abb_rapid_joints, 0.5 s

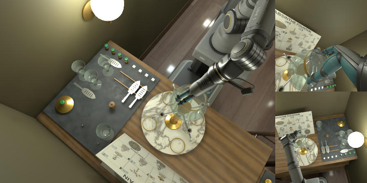R joints -40 2 -31 94 -26 58 51, 502 21 418, -1 1 -100, 85 -53 -1, 81, tips 13 -11 103, 17 90 104, 3 88 105. Torso joints 585. Base. Camera 779 0 1044, -27 -21 -94, -60 80 0
MoveAbsJ [-40.2,2.3,-30.6,94.2,-26.3,58.4,51.0], vmax, fine, tool0;
g_MoveTo 80.6;
Set_thumb [12.7,-10.9,102.8];
Set_index [17.3,90.2,103.8];
Set_middle [3.0,88.0,105.1];
Set_torso [585.3];
Set_base [0.0,0.0,0.0];

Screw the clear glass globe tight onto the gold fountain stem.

MoveAbsJ [-35.9,33.4,-36.0,57.7,-17.4,102.8,100.4], vmax, fine, tool0;
g_MoveTo 72.2;
Set_thumb [13.8,0.4,105.4];
Set_index [16.6,81.5,106.6];
Set_middle [3.9,82.0,105.8];
Set_base [0.0,-0.1,0.0];
